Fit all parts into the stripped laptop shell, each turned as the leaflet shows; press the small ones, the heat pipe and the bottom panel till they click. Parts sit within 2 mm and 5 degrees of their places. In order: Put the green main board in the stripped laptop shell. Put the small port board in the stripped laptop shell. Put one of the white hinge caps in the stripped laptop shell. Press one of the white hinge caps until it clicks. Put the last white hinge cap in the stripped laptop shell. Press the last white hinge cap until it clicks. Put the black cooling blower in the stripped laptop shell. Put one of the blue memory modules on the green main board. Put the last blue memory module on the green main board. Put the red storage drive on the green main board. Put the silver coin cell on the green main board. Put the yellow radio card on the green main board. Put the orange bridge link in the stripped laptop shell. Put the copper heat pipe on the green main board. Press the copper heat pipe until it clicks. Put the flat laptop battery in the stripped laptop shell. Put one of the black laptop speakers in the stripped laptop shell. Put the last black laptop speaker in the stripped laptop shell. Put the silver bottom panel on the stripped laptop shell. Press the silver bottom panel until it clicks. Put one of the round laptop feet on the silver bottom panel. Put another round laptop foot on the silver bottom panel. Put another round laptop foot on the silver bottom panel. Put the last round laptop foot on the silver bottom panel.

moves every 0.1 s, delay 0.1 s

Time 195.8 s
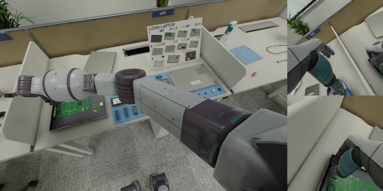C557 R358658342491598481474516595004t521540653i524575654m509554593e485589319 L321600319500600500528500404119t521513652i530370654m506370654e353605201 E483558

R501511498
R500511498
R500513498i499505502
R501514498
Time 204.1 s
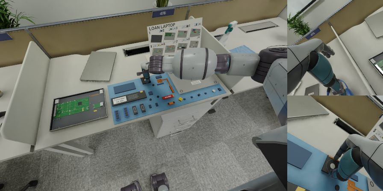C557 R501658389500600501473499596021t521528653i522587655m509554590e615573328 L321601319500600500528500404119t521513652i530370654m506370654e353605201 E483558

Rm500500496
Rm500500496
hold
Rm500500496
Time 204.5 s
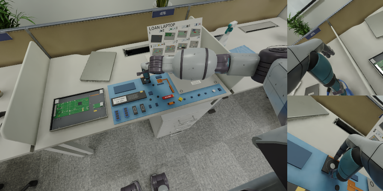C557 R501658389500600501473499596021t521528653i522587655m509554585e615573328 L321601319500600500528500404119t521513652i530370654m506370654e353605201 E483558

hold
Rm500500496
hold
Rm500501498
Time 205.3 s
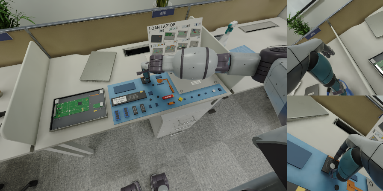C557 R500655389500600501473499596022t521528653i522587655m509555579e616572328 L321601319500600500528500404119t521513652i530370654m506370654e353605201 E483558

R468487486500500501500e480503511
R456491481e471507515
R451494479e464511516
R449498477499501501500e460515515
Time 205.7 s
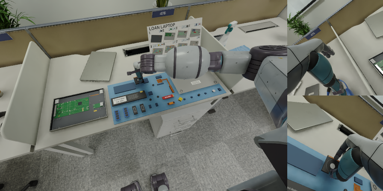C557 R484651381498600501473499596022t521528653i522587655m509555579e605575334 L321601319500600500528500404119t521513652i530370654m506370654e353605201 E483558

R448498477e458515514
R448500477e455515512
R448500477500500501500e454515510
R448499477e454514508
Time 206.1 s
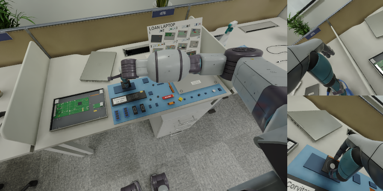C557 R462651372497600500474499597022t521528653i522587655m509555579e586581339 L321601319500600500528500404119t521513652i530370654m506370654e353605201 E483558

R449501476500500501500e453514507
R449500477e451512505
R449501477501500501500e451512502
R448501477e450511500
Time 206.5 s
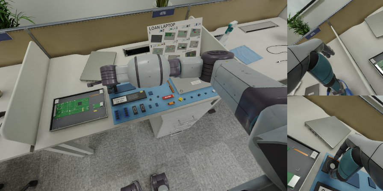C557 R440651362496600500474499597022t521528653i522587655m509555579e565587341 L321601319500600500528500404119t521513652i530370654m506370654e353605201 E483558

R450503477500500501500e451511498
R454505479500501501500e455511496
R461507483e462510494
R473511488500500501500e474509494
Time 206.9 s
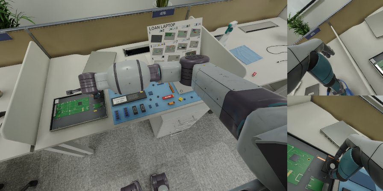C557 R420653354495600500475499597022t521528653i522587655m509555579e546591340 L321601319500600500528500404119t521513652i530370654m506370654e353605201 E483558

R485513493e487508495
R495509497500500501500e496505497
R499502499
hold
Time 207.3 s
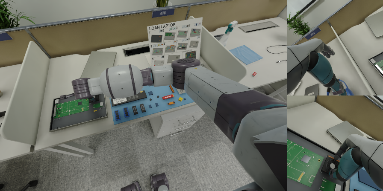C557 R416656352494600500475498597022t521528653i522587655m509555579e542593338 L321601319500600500528500404119t521513652i530370654m506370654e353605201 E483558

hold
hold
R499502500501500499500
R499505500501501497500
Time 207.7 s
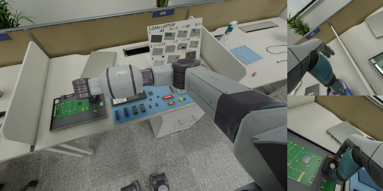C557 R416657352494600501475498597022t521528653i522587655m509555579e542593338 L321601319500600500528500404119t521513652i530370654m506370654e353605201 E483558

R499506500
R500505500
R500504500
hold
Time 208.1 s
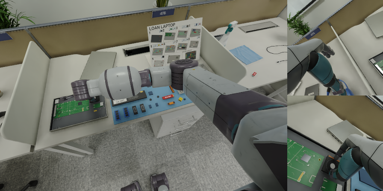C557 R416659352496600501476498597022t521528653i522587655m509555579e540594338 L321601319500600500528500404119t521513652i530370654m506370654e353605201 E483558

R500502500
R500503500
hold
R500503500
hold
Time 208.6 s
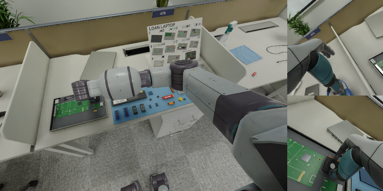C557 R416659352496600501476498597022t521528653i522587655m509555579e540594338 L321601319500600500528500404119t521513652i530370654m506370654e353605201 E483558

R500500500
hold
hold
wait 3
Rm500501500
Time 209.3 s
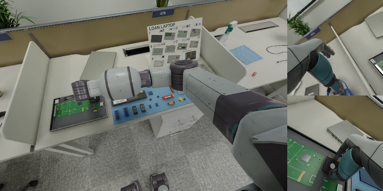C557 R416659352496600501476498597022t521528653i522587655m509555579e540594337 L321601319500600500528500404119t521513652i530370654m506370654e353605201 E483558

Rt501511498i501489497m500500502
Rt501503499i500498499m500500507
Rt500496500i499505500m500499513
Rt500495500i499506500
Rt500494500i499506500m500500503
Rt501496500i500502500m499500502
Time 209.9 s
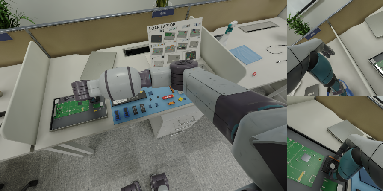C557 R416659352496600501476498597027t521525653i522592655m509554591e540594337 L321601319500600500528500404119t521513652i530370654m506370654e353605201 E483558

Rt501498500
Rt501500500m500500502
Rt500501500
R501499500
R501498500
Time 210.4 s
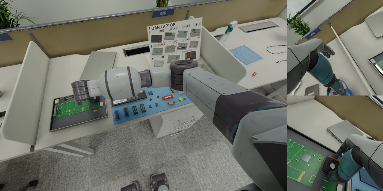C557 R416659352496600501476498597030t522523653i522593655m509554593e540594337 L321601319500600500528500404119t521513652i530370654m506370654e353605201 E483558

R500497500
R500492500
R501485499
R511482493500499500500
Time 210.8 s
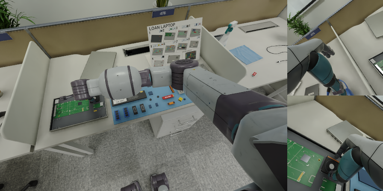C557 R417656352496600501476498597030t522523653i522593655m509554593e541593338 L321601319500600500528500404119t521513652i530370654m506370654e353605201 E483558

R522484485500499499500e519494505
R533488478e527496504
R539491473e532499501
R543496470499499498500e534502499
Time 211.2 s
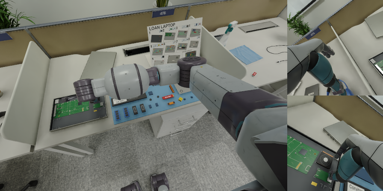C557 R429650343496600501475498597030t522523653i522593655m509554593e552592339 L321601319500600500528500404119t521513652i530370654m506370654e353605201 E483558

R544497469e534502498
R544499469499499498500e534502496
R543500470499499498500e533502495
R541503472e530503493
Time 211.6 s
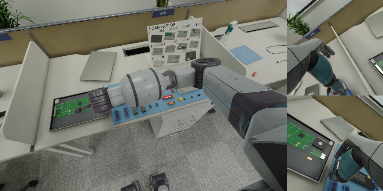C557 R447649331498600501473498596030t522523653i522593655m509554593e567593338 L321601319500600500528500404119t521513652i530370654m506370654e353605201 E483558

R537507474499499498500e527504493
R527511481e520504493
R517515488500500498500e512505494
R508511494
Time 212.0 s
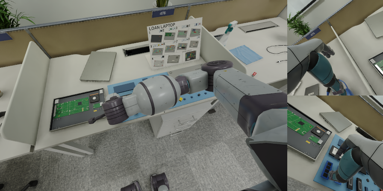C557 R459653322500600501472499596030t522523653i522593655m509554593e576595335 L321601319500600500528500404119t521513652i530370654m506370654e353605201 E483558

R502505498
hold
hold
hold
R499500500499500500500
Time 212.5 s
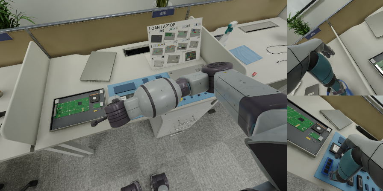C557 R460654322501600501472499596030t522523653i522593655m509554593e576595335 L321601319500600500528500404119t521513652i530370654m506370654e353605201 E483558

R497501500
R495502500
R495503499
R496503499
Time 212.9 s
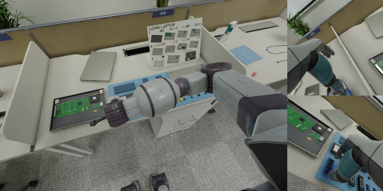C557 R458655322501600500472500596030t522523653i522593655m509554593e575596335 L321601319500600500528500404119t521513652i530370654m506370654e353605201 E483558

R497504499
R498504499
R499505499499500500500
R499505500
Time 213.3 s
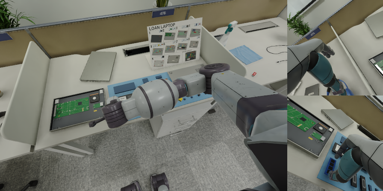C557 R457657321501600500472501596030t522523653i522593655m509554593e574597334 L321601319500600500528500404119t521513652i530370654m506370654e353605201 E483558

R500505500
R500505500
R500505500
R500504500
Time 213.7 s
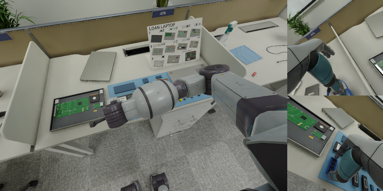C557 R457659321501600499472501596030t522523653i522593655m509554593e574598333 L321601319500600500528500404119t521513652i530370654m506370654e353605201 E483558

R500502500
R500502500
R500502500
R500502500
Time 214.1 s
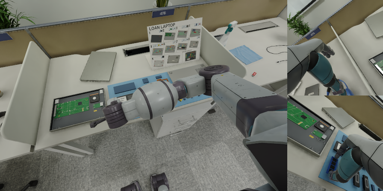C557 R457660321501600499472501596030t522523653i522593655m509554593e574598333 L321601319500600500528500404119t521513652i530370654m506370654e353605201 E483558

R500500500
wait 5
Rt500503500i500496500
Rt500504500i501494500
R500501500t500504500
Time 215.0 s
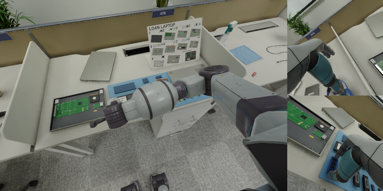C557 R457660321501600499472501596027t522525653i522591655m509554593e574598333 L321601319500600500528500404119t521513652i530370654m506370654e353605201 E483558

Rt500499500i501494500
R500502500t500501500i500498500
Rt500505500i500494499m500500499
Rt501510499i501491498m500500496
Rt501513498i502488497
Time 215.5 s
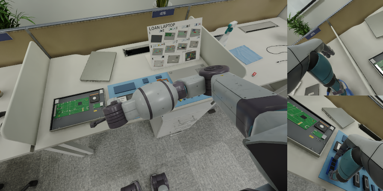C557 R457660321500600499472501596026t521525654i522587655m509554591e574599333 L321601319500600500528500404119t521513652i530370654m506370654e353605201 E483558

R500501500m500500496
Ri501489498m500500496
Rm500500496
R500502500m500500496
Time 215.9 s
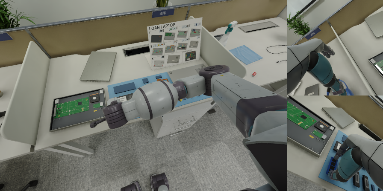C557 R457660321501600499472501596025t521525653i522587655m509554586e574599333 L321601319500600500528500404119t521513652i530370654m506370654e353605201 E483558

hold
Rm500500496
hold
Rm500500497
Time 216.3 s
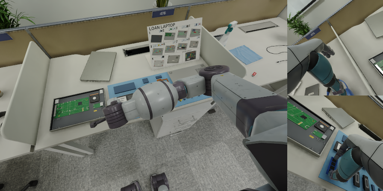C557 R457660321500600499472501596025t521525653i522587655m509554581e574599333 L321601319500600500528500404119t521513652i530370654m506370654e353605201 E483558

Rm500501498
R500497500
R499491500
R492486502
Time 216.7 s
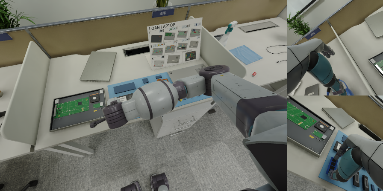C557 R457658321501600499472501596026t521525653i522587655m509555579e574598333 L321601319500600500528500404119t521513652i530370654m506370654e353605201 E483558

R480486504
R467488506500500500500e467498507
R456492507500501501500e458499506
R449495509e453501503
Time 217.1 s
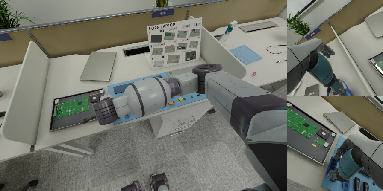C557 R444653323500600499473501596026t521525653i522587655m509555579e562598336 L321601319500600500528500404119t521513652i530370654m506370654e353605201 E483558

R447497509500501501500e453502501
R448498509e454501499
R448499509500500502500e455500497
R448500509500500502500e456499496
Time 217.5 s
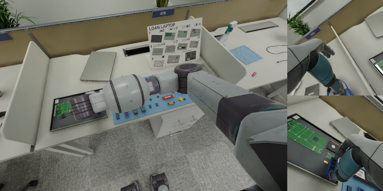C557 R422652328499600498474501597026t521525653i522587655m509555579e541598335 L321601319500600500528500404119t521513652i530370654m506370654e353605201 E483558

R448500509500501502500e456499494
R448500509500501502500e456498492
R448499509e456497491
R448501509501500503500e457496489
